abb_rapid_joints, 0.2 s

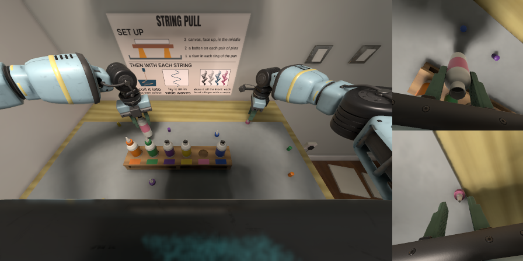R joints 102 26 -106 49 101 -76 -55, 626 -285 931, -1 2 -100, 97 -24 -1, 35. L joints 117 39 -113 93 -81 75 -108, 513 230 992, 0 0 -100, 36 -93 0, 37. Torso joints 489. Base. Head 0 50. Camera 128 0 1407, 64 0 -77, 0 -100 0
T_ROB_R: MoveAbsJ [102.0,26.3,-105.5,49.0,100.6,-75.9,-54.7], vmax, fine, tool0;
T_ROB_R: g_MoveTo 35.2;
T_ROB_L: MoveAbsJ [116.6,39.1,-112.9,92.6,-81.0,74.5,-108.5], vmax, fine, tool0;
T_ROB_L: g_MoveTo 37.4;
Set_torso [488.6];
Set_base [0.0,0.0,0.0];
Set_head [0.1,50.4];

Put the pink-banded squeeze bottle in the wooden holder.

T_ROB_R: MoveAbsJ [102.1,26.4,-105.5,49.3,100.6,-75.9,-54.6], vmax, fine, tool0;
T_ROB_L: MoveAbsJ [117.3,31.9,-112.7,91.8,-79.3,73.8,-102.6], vmax, fine, tool0;
T_ROB_L: g_MoveTo 32.4;
